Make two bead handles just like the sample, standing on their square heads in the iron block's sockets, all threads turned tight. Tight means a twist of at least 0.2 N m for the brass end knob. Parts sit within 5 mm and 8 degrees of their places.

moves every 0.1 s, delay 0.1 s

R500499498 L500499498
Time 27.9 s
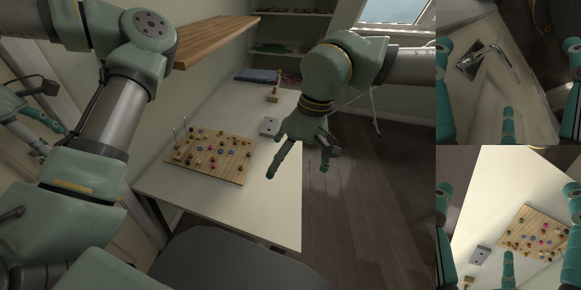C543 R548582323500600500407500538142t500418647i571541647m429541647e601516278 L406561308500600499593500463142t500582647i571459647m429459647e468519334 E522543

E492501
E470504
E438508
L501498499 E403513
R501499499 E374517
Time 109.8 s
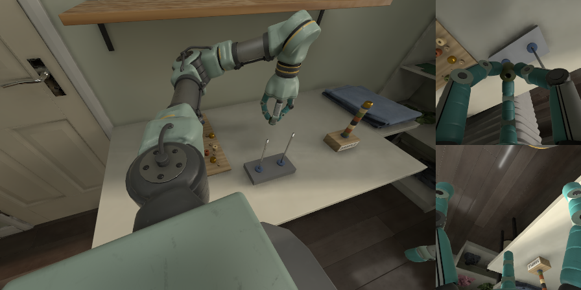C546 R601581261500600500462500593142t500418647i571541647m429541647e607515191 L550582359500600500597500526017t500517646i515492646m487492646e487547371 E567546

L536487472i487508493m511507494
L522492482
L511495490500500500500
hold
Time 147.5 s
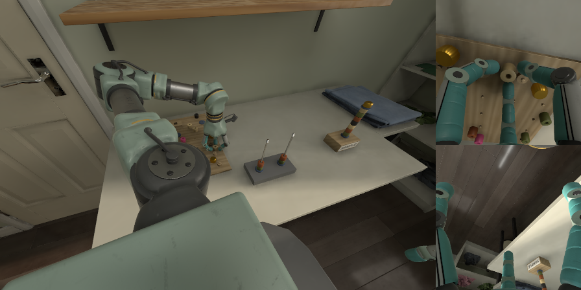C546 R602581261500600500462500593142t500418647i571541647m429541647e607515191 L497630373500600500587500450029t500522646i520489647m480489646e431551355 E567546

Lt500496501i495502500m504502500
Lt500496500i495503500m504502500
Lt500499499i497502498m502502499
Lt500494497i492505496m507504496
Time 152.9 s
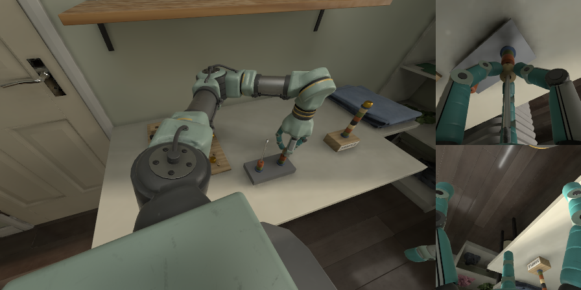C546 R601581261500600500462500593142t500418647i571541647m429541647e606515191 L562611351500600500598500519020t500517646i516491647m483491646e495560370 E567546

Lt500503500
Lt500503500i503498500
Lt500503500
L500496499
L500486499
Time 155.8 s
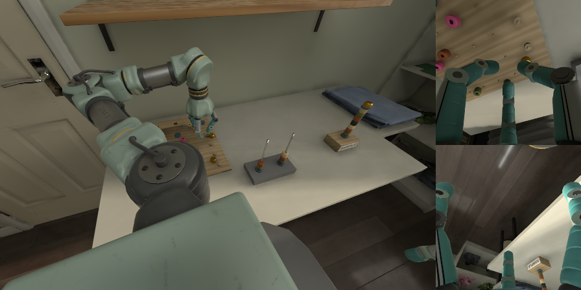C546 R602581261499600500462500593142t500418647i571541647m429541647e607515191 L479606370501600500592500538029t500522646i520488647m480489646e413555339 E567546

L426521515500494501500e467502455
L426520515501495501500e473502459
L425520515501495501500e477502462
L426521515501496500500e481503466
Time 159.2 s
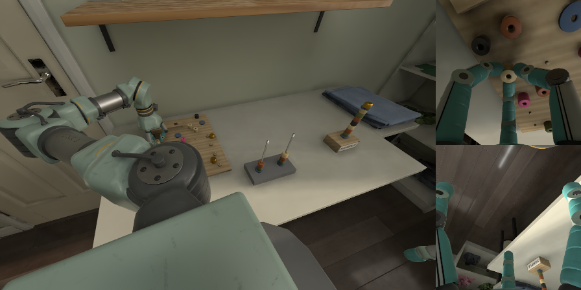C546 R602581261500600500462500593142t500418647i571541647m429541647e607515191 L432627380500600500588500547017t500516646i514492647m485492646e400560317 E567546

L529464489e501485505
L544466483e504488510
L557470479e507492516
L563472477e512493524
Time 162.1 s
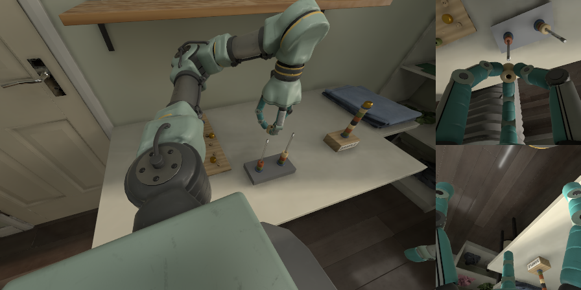C546 R601581261500600500462500593142t500418647i571541647m429541647e607515191 L539578343500600500588500547017t500516646i514492646m485492646e480546371 E567546

L499520498
L499520499
L499517499
L499514499
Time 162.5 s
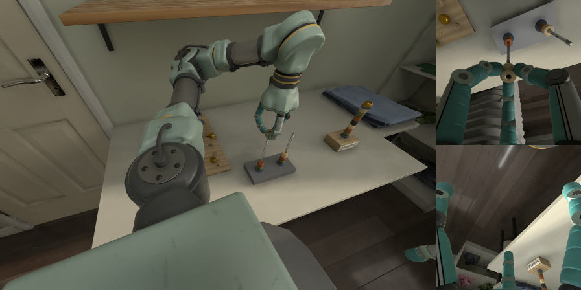C546 R601581261500600500462500593142t500418647i571541647m429541647e606515191 L539584343500600500588500547017t500516646i514492646m485491646e479549371 E567546

hold
hold
L500501498
hold
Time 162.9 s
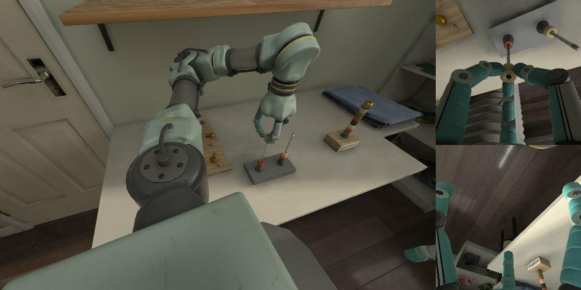C546 R601581261500600500462500593142t500418647i571541647m429541647e607515191 L539587343500600500588500547017t500516646i514492646m485491646e478550371 E567546

hold
hold
L499512499
L499527499
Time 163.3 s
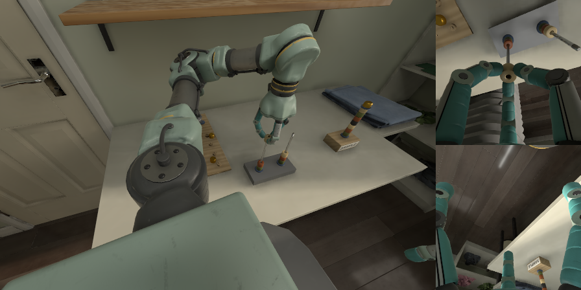C546 R601581261500600500462500593142t500418647i571541647m429541647e607515191 L539588343500600500588500547017t500516646i514492646m485491646e478550371 E567546

L499546499
L499557499
L499557499
L499548498t500494497i489505494m510505495
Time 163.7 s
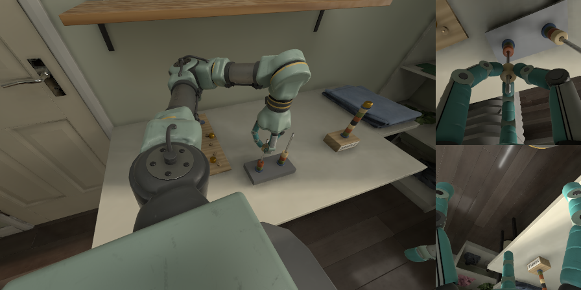C546 R601581261500600500462500593142t500418647i571541647m429541647e607515191 L539603343500600500588500547017t500516646i514492646m485491646e476556371 E567546

L499531498t500498499i496502498m504502498
L499516498t500501500i501500500m499500500
Lt500502500i502499500m498499500
Lt500503500i503499500m497498500
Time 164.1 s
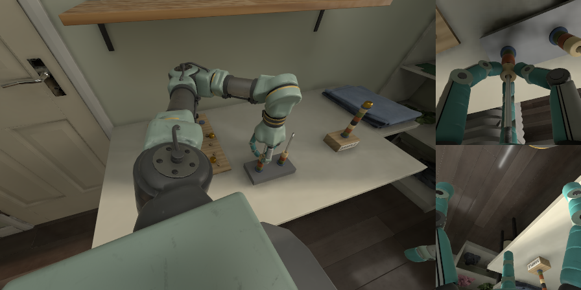C546 R601581261500600500462500593142t500418647i571541647m429541647e607515191 L539611343500600500588500547020t500518646i516491647m484491646e475558371 E567546

Lt500503500i502498500
Li503498500
Lt500502500m499499500
L500497499m499499500
L500486499
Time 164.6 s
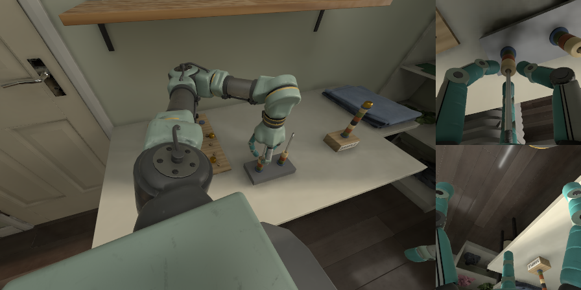C546 R601581261500600500462500593142t500418647i571541647m429541647e607515191 L539612343500600500588500547027t500521646i519489647m481489646e474558371 E567546

L500472499t500501501
L500453499
L499438499
L498431499
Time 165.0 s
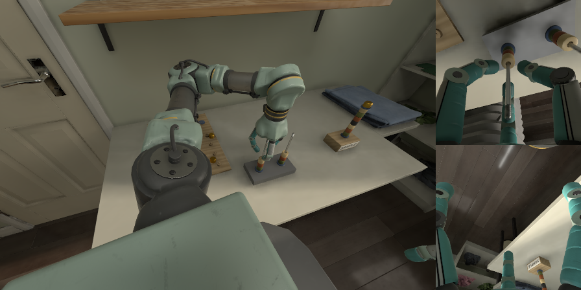C546 R601581261500600500462500593142t500418647i571541647m429541647e607515191 L539603343500600500588500547029t500523647i520489647m481489646e475557371 E567546

L495432500
L486447503500499500500
L474466508500498500500
L458487515500495500500
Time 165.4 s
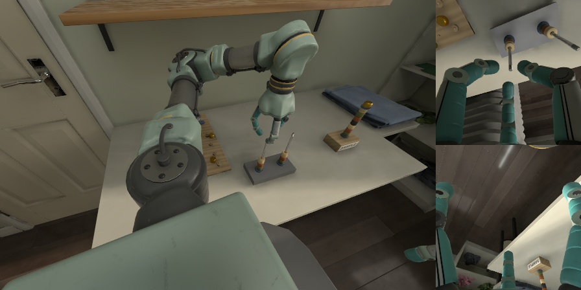C546 R601581261499600500462500593142t500418647i571541647m429541647e606515191 L536584344501600500588499548029t500523647i520489647m481489646e475549371 E567546

L444503521500493501500
L436515524500491501500
L432523525500490501500
L432528525500489500500
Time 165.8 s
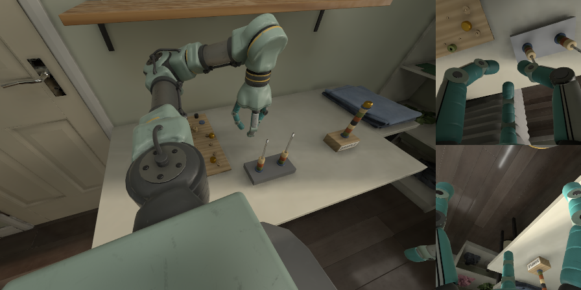C546 R601581261500600500462500593142t500418647i571541647m429541647e607515191 L519586351500600500584500555029t500523647i520489647m481489646e454550367 E567546

L432530525500488500500e418505462
L432531525500488500500e423506458
L431530526501488500500e430506454
L430527526501488500500e437505452
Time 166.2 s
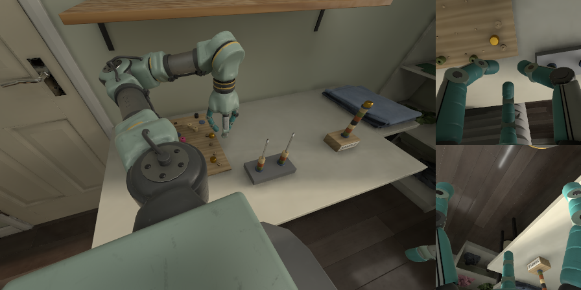C546 R602581261499600500462500593142t500418647i571541647m429541647e607515191 L501595358500600500577500563029t500523647i520489647m481489646e435551358 E567546

L429525527501488500500e444505452
L429523527500488500500
L428521527500487500500
L428521527500487500500
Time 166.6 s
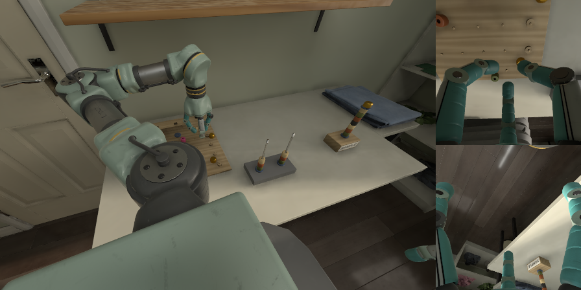C546 R602581261499600500462500593142t500418647i571541647m429541647e607515191 L480603367500600500569500572029t500523647i520489647m481489646e417553343 E567546

L428520527501488500500
L428520527501488501500e475502466
L427520527501488501500e482505470
L427521528501489501500e486506477
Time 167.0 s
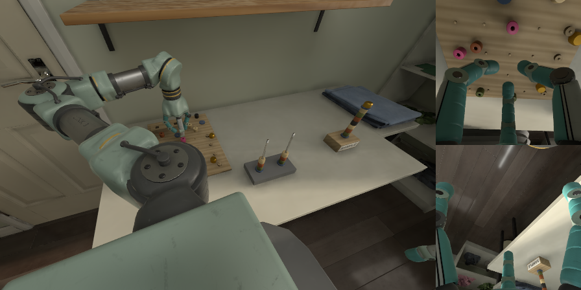C546 R602581261499600500462500593142t500418647i571541647m429541647e607515191 L459609376501600500559500581029t500523647i520489647m481489646e407553330 E567546

L428521528501489500500e489506481
L428521527500490500500e493507487
L431521526500491500500
L442520522
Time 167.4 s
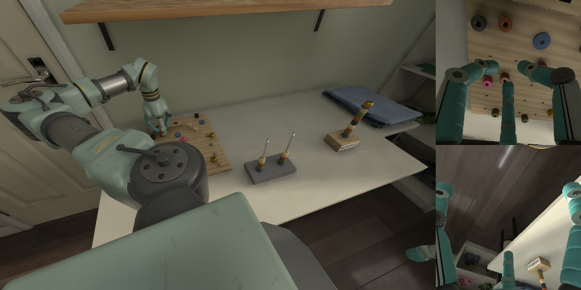C546 R602581261499600500462500593142t500418647i571541647m429541647e607515191 L438616384501600500549500587029t500523647i520489647m481489646e403554324 E567546

L456519516501497501500
L473513509
hold
L494502501
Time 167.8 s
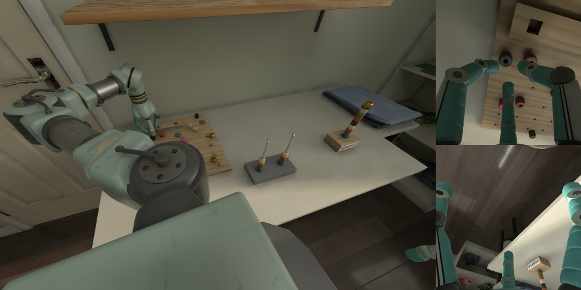C546 R602581261500600500462500593142t500418647i571541647m429541647e607515191 L424622390500600500546500589029t500523647i520489647m481489646e403557323 E567546

hold
hold
hold
L500506499
L500514498
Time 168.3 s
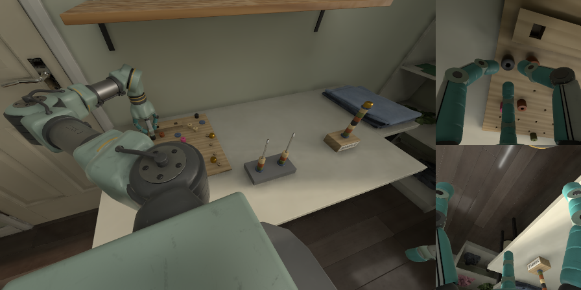C546 R602581261500600500462500593142t500418647i571541647m429541647e607515191 L423622390500600500546500589029t500523647i520489647m481489646e402557323 E567546

L500520498
L499521499e502516501
L499516499
hold
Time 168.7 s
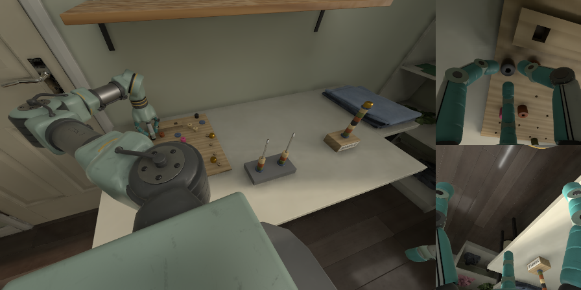C546 R602581261500600500462500593142t500418647i571541647m429541647e607515191 L423627390500600500546500589029t500523647i520489647m481489646e403560323 E567546

hold
Lt500495500i496502500m503502500
Lt500494500m504502500
Lt500494500i496503500m504502500
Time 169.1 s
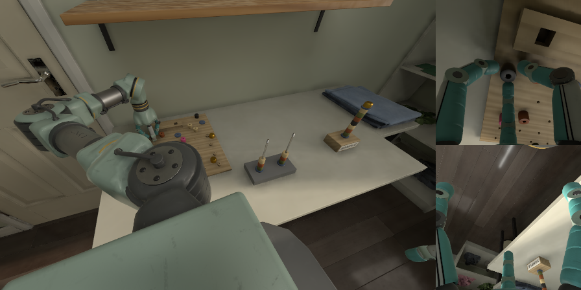C546 R602581261500600500462500593142t500418647i571541647m429541647e607515191 L423630390500600500546500589025t500520647i518489647m482489647e403562323 E567546

Lt500494500i495503500m504503500
Lt500499500i498501500m500501500
Lt500495497i495503497m505503497
Lt500491495i490506494m510506494
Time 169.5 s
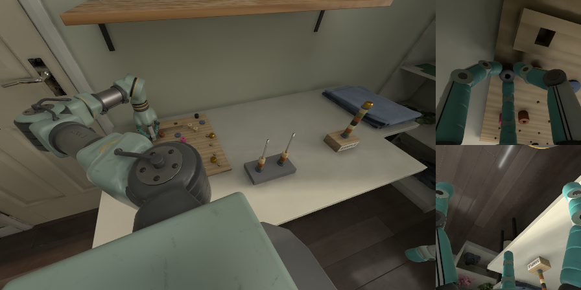C546 R602581261500600500462500593142t500418647i571541647m429541647e607515191 L423630390500600500546500589019t500516648i516491648m484490647e403562323 E567546

Lt500488494i486508492m514508492
L500497499
L500489499t500490495
L502480498
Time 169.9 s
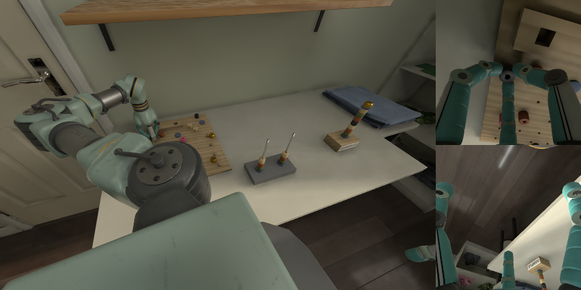C546 R602581261500600500462500593142t500418647i571541647m429541647e607515191 L423630390500600500546500589017t500515646i515491646m485491646e403562323 E567546

L508470496
L517465494
L533466489e501487503
L549471485
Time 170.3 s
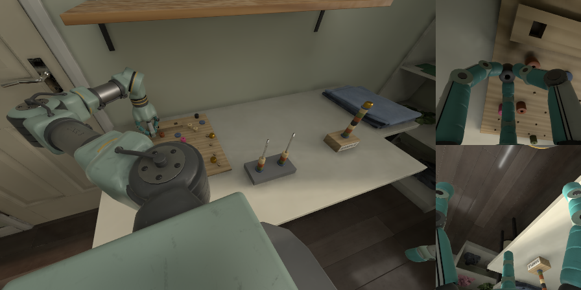C546 R602581261500600500462500593142t500418647i571541647m429541647e607515191 L425624389500600500546500589017t500515646i515491646m485491646e402558323 E567546

L562475481
L569478479
L572479478e515499525
L573479477e518502528
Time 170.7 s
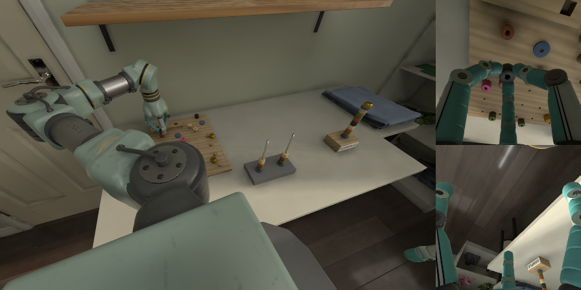C546 R602582261500600500462500593142t500418647i571541647m429541647e607515191 L442616385500600500546500589017t500515646i515491646m485491646e404556325 E567546

L573480477
L573479477
L573480477
L573480477
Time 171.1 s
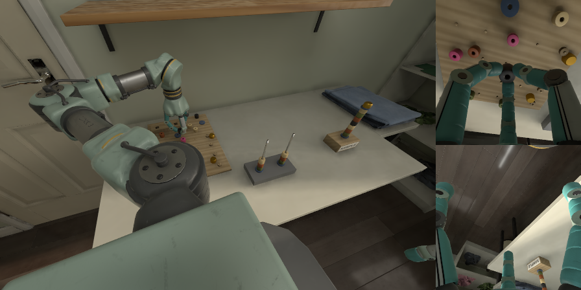C546 R602582261500600500462500593142t500418647i571541647m429541647e607515191 L464610378500600500546500589017t500515646i515491646m485491646e409556334 E567546

L574480477e543500546
L573480478e550500547
L573480478i486507493m513507494e556500547
L572478478e561496546
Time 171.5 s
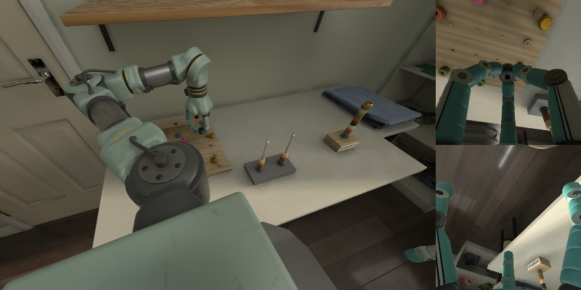C546 R602581261500600500462500593142t500418647i571541647m429541647e607515191 L486604372500600500546500589017t500515646i515491646m485491646e421555347 E567546

L571473478e566494543
L569467478
L566461479
L564458480
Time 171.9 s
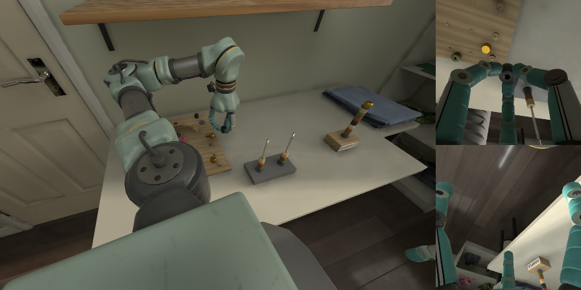C546 R602581261500600500462500593142t500418647i571541647m429541647e607515191 L508597366500600500546500589017t500515646i515491646m485491646e439553360 E567546

L564458480
L566462479
L569470478
L572478477t500491496i485506492m514507493
